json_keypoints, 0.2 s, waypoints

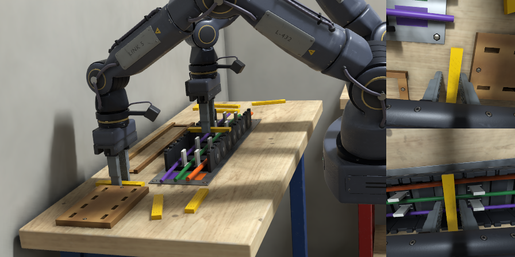R 454 14 62, 0 0 -100, 1 100 0, 29. L 578 271 12, 0 0 -100, 3 100 0, 29. Base. Camera 42 1360 421, 31 -92 -25, -95 -30 -8
{"right": {"points": [454.3, 14.2, 181.7, 454.0, -10.6, 61.8, 454.5, 38.2, 61.6]}, "left": {"points": [577.9, 270.3, 132.1, 578.4, 295.3, 12.2, 577.0, 246.1, 12.1]}, "base": [0.0, 0.0, 0.000]}

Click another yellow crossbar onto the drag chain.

{"right": {"points": [453.5, 13.5, 181.3, 453.3, -10.4, 61.2, 453.9, 38.4, 61.4]}, "left": {"points": [578.3, 270.9, 130.8, 578.5, 280.9, 10.8, 577.8, 260.7, 10.8]}, "base": [-0.4, 0.1, 0.001]}
